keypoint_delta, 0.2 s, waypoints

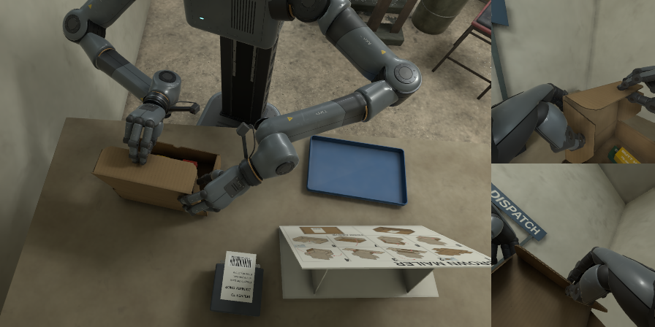R -204 674 329, -20 39 -90, -8 -92 -38, 0, tips 16 37 123, 24 52 124, 6 52 124, -13 42 57. L -88 729 273, -68 71 19, 47 22 86, 47, tips 15 -16 124, 27 -81 125, 6 -78 124, -13 -41 66. Base. Camera 921, 4 90 43, 100 -5 0

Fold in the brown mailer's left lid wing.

R497476488505535523503530513t502512496i500495498m500494497r500501499 L482503500488494484511507521t502484497i499510499m500505498r500500497
